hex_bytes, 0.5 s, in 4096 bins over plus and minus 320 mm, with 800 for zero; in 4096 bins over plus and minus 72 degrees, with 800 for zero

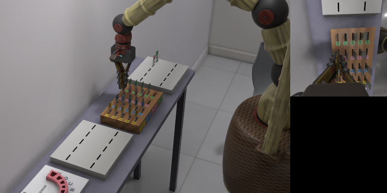R -64 976 1500, 1 100 0, 92 0 -40, 0. Base. Camera 1083, 2 57 82, 100 -3 0

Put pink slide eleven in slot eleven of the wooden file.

801800834800800800FFF800800800
